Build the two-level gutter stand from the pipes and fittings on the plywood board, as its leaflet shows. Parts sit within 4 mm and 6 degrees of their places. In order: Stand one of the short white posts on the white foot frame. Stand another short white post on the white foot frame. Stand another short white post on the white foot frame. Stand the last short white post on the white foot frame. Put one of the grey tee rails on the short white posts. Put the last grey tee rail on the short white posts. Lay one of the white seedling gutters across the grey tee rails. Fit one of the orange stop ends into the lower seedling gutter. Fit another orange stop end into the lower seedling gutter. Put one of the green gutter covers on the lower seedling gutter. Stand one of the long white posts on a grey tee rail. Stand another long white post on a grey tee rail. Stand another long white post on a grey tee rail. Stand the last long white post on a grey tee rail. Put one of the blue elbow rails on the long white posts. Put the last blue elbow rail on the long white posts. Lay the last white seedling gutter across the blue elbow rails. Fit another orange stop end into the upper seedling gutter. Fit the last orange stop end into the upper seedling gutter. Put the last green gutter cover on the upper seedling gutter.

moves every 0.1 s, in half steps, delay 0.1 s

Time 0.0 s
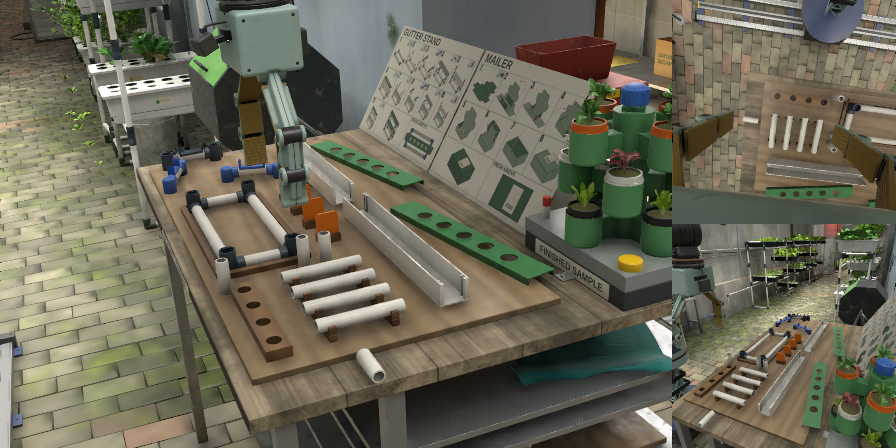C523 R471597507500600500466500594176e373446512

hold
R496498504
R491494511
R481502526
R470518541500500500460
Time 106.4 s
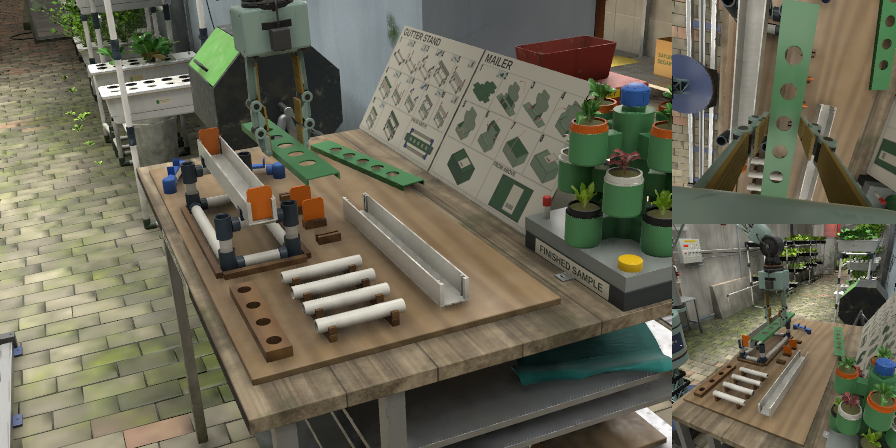C523 R465608601502600500593498536057e376455560

R406488526
R426500522
R447512516
R473520509
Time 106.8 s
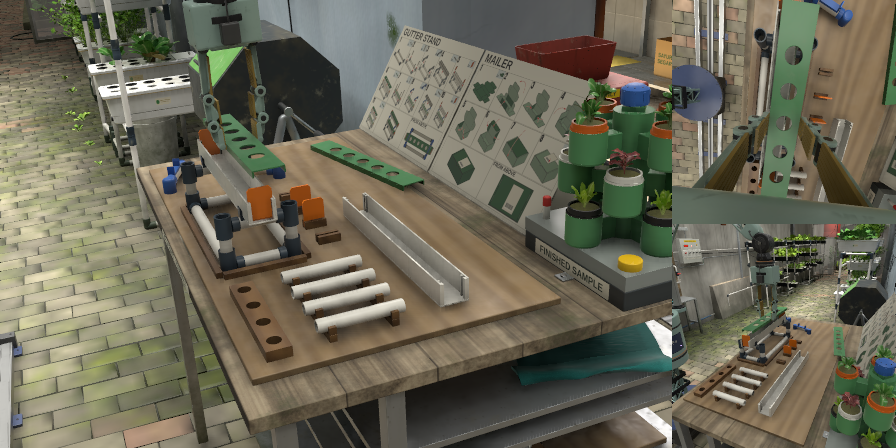C523 R445606606502600500594498535057e364447562

R492522505
R500516502
hold
hold
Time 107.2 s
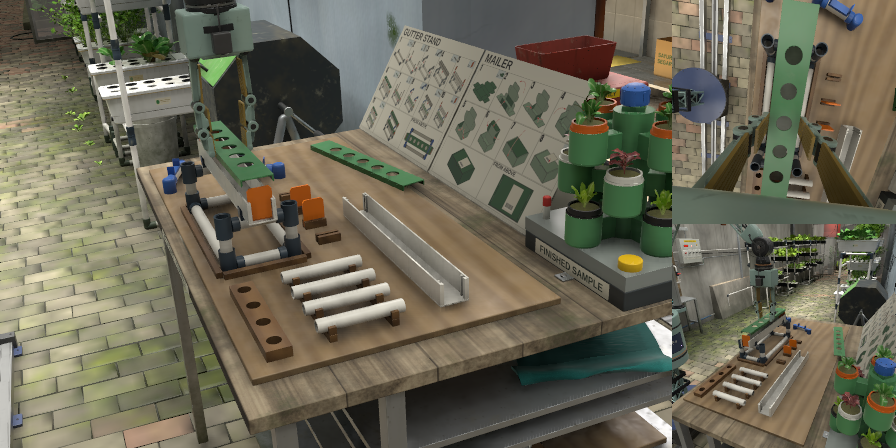C523 R442610607500600500594500535057e364448563

hold
hold
hold
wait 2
R500504502504502502500
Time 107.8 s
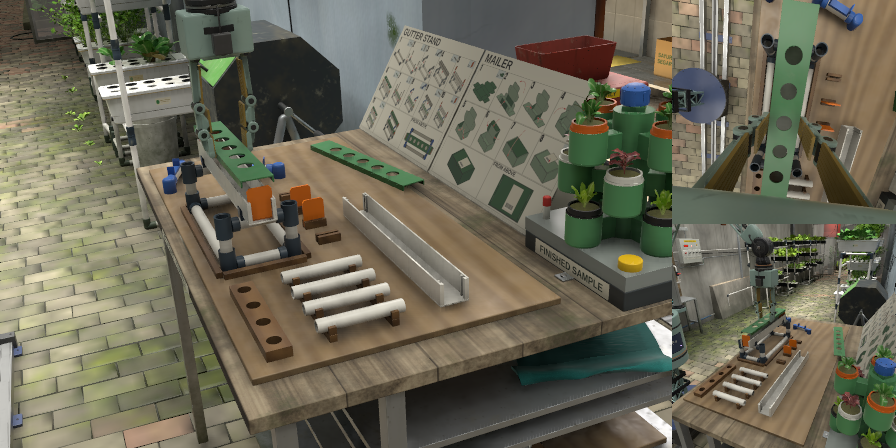C523 R442610607500600500594500535057e364448563

R500506504506502501500
R500508502506500501500
R498506500
R502506496
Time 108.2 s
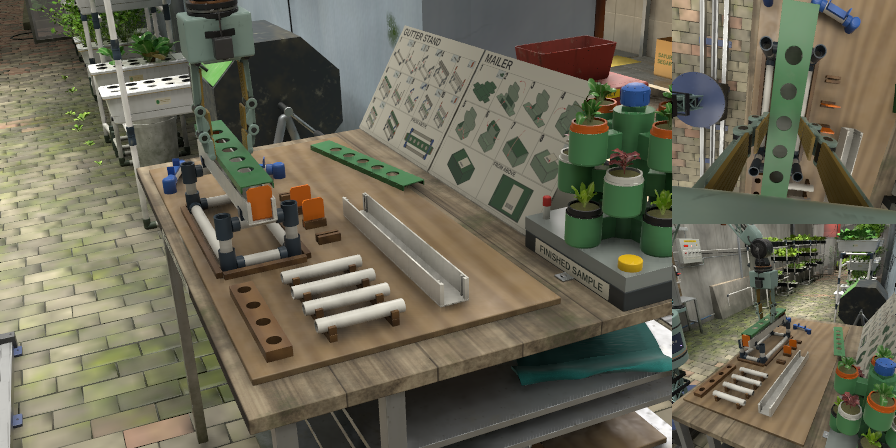C523 R442611608499600503594500534057e365448562

R503506494
R502506496496500498500
R500508500
R500510502494500499500
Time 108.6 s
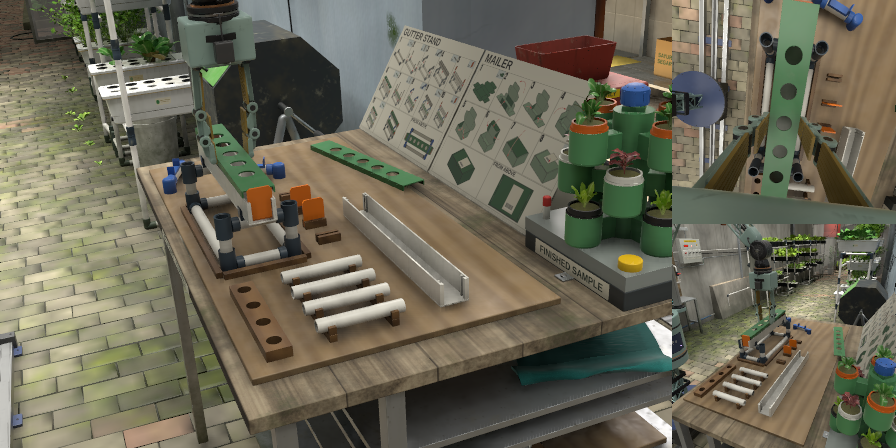C523 R442613607499600502594500534057e366449562

R500510502496500498500
R500510502
R498510500
R500510500
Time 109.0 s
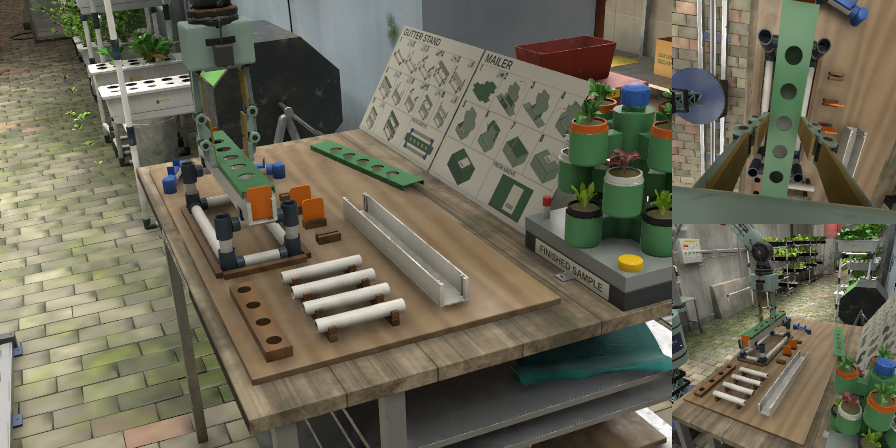C523 R442615607500600500594500534057e367450565

R500510500
R500508500
R500508500
R500506500
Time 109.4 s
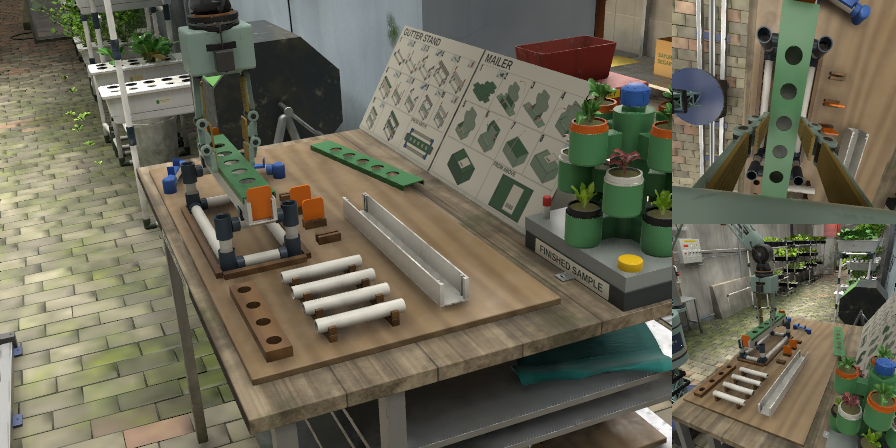C523 R442617607500600500594500534057e368451565

hold
hold
hold
R500500500500500500521
hold
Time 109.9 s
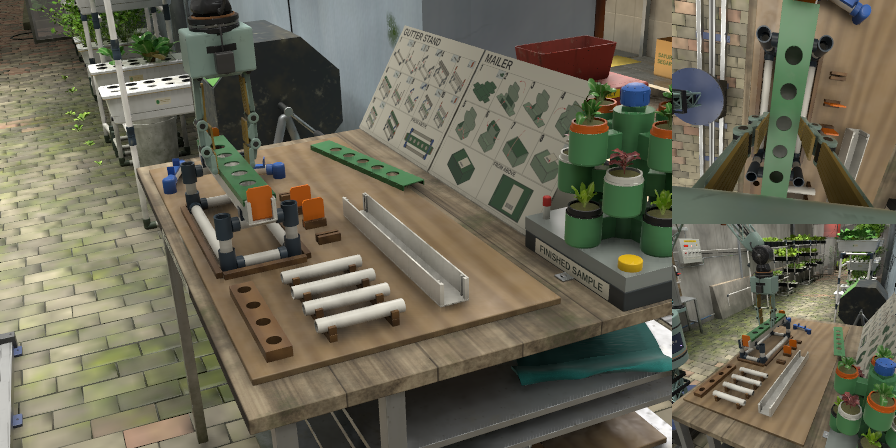C523 R442618608500600500594500534057e368451565

hold
hold
hold
R500492500
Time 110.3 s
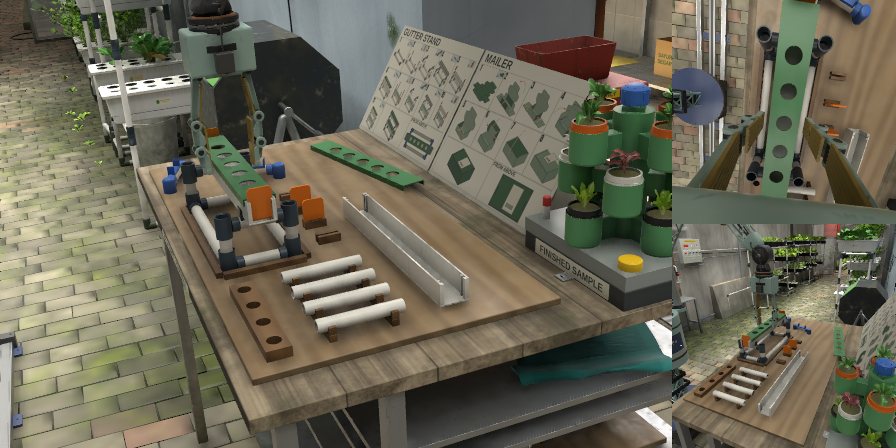C523 R442618607500600500594500534078e368451565

R500478500
R509464493500498500500
R524458481502494502500
R539466472506484503500
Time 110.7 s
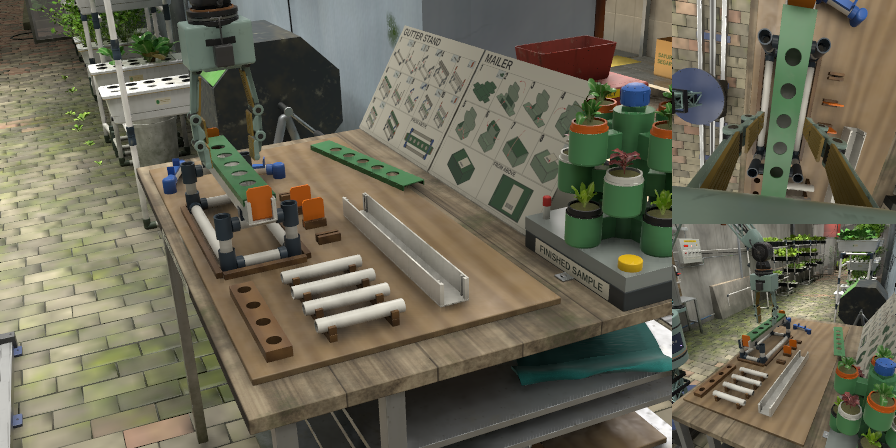C523 R442614607500600500594500535078e367450564

R545480467511472505460
R551492465513466507500
R552498462513464507500
R552502462511464507500
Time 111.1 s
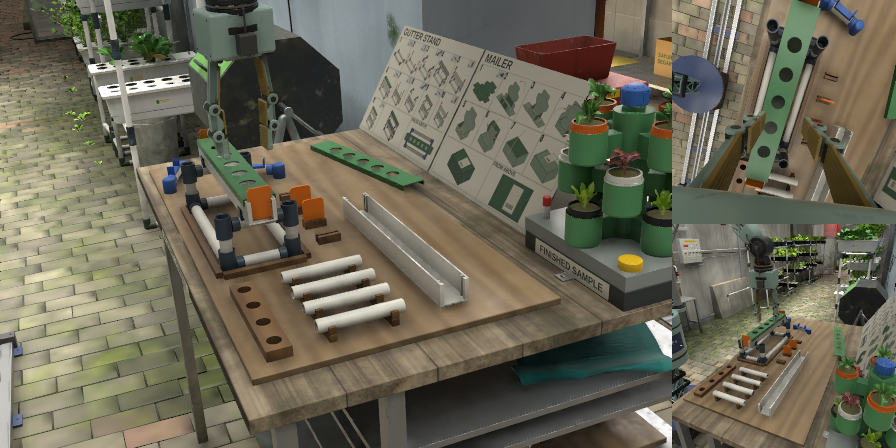C523 R452609601496600506586500551066e371450557

R550506463511464509500
R552508462511466509500
R552510460509466509500
R550510461509464509500
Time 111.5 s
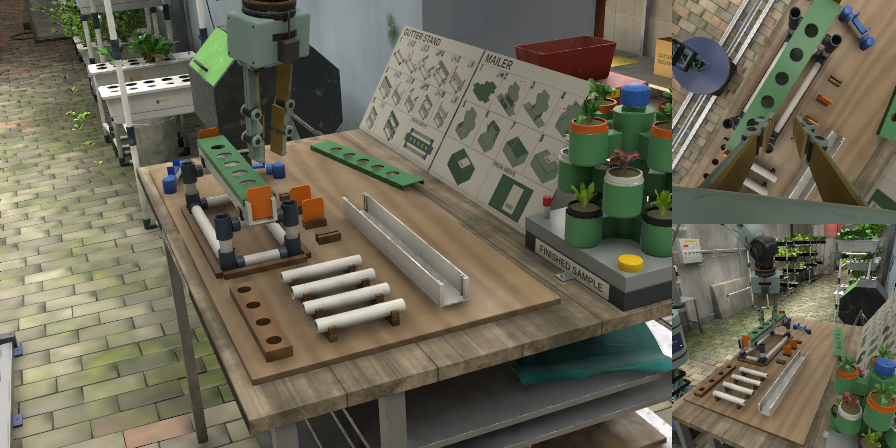C523 R463609592487598512570500572038e383457551

R550514461509464511500
R548516459507464511500
R548518461505464512500
R546518461505464512500
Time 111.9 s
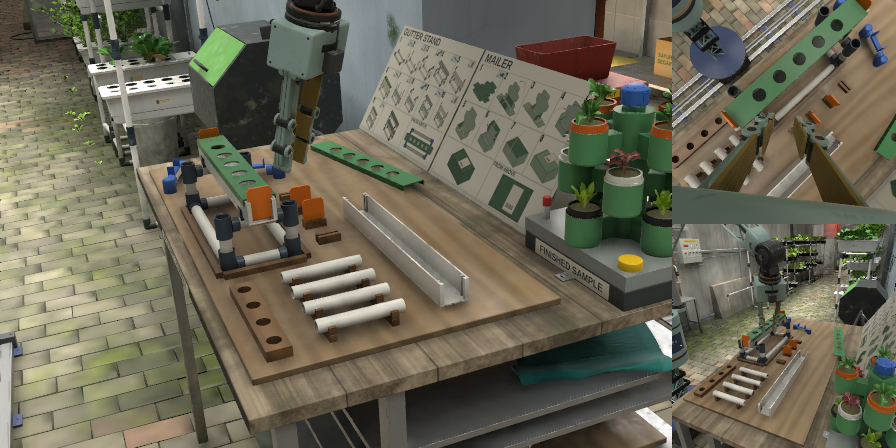C523 R474611584475596514548500588038e397469547

R546520459505464512500
R546524459503464514500
R544524459501464514500
R544528459499464514500
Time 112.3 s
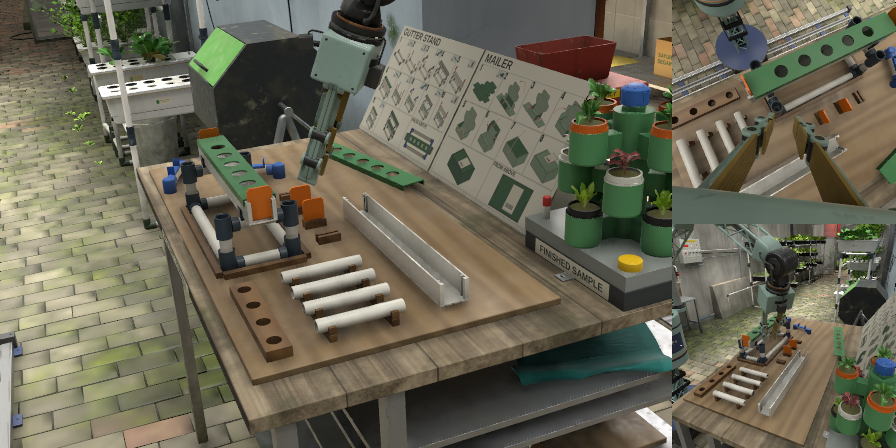C523 R483615575463592509523499597038e411485545

R540528460499464514500
R540534458497464512500
R536538458497464512500
R530538459495464515500
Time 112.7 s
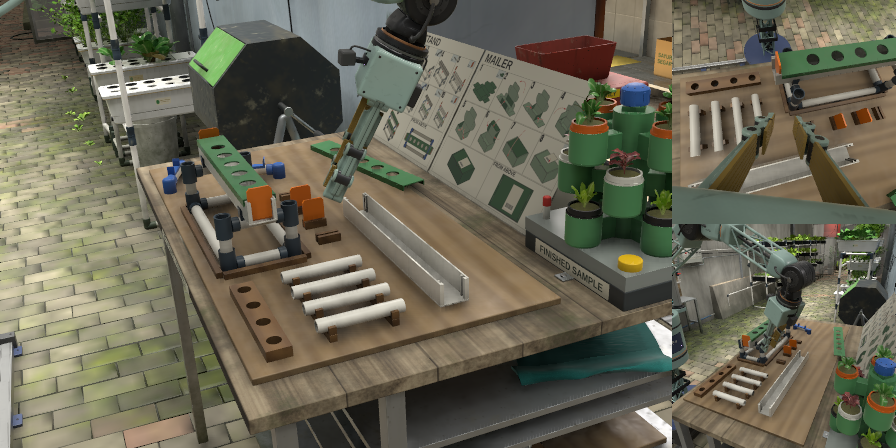C523 R493621567453588499496499600038e424505545

R526544461495464515500
R513550467495470511500
R501550470495476507500
R494542477494484505500
